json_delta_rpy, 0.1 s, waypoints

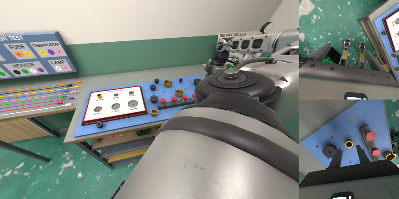R 102 -678 851, 0 -1 -100, -55 84 0, 44. L 360 136 1057, 0 0 -100, 0 -100 0, 110. Base. Head -53 46. Camera 88 -64 1215, 42 -56 -72, -80 -60 0

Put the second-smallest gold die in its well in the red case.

{"right": {"position": {"x": 1.0, "y": -0.3, "z": -31.2}, "rotation": {"roll": 0.1, "pitch": 0.0, "yaw": -0.7}}, "left": {"position": {"x": 0.6, "y": -0.3, "z": -0.5}}, "base": {"forward": 0.1, "left": 0.1, "turn_left": 0.0}, "head": {"pan": 0.1, "tilt": 0.0}}
